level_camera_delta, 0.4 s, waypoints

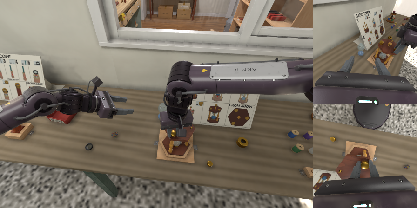R 70 511 311, 0 100 0, -99 0 -14, 24. L -122 444 404, 74 53 41, 48 0 -88, 64. Base. Head 6 47. Camera 1518, 0 73 68, 100 0 0

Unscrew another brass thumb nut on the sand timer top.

R500501500501399500491 L500500500 B500500500
